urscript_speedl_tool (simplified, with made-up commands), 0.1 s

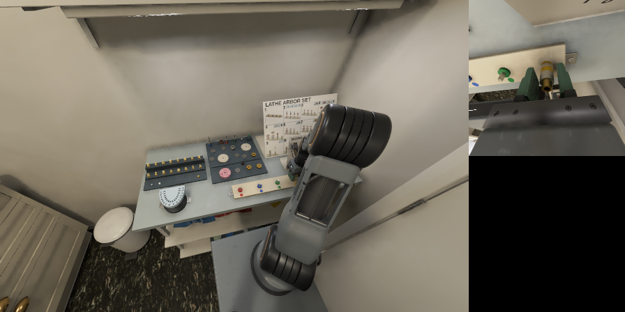R 291 616 424, 0 100 -1, 97 0 23, 34. Base. Camera 664, 0 75 67, 100 0 0

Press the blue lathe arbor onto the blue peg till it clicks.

speedl(in_tool([0.004, 0.001, -0.150, 0.00, 0.00, 0.00]), a=5)
rq_move(161)
set_base([0.000, 0.000, 0.00])
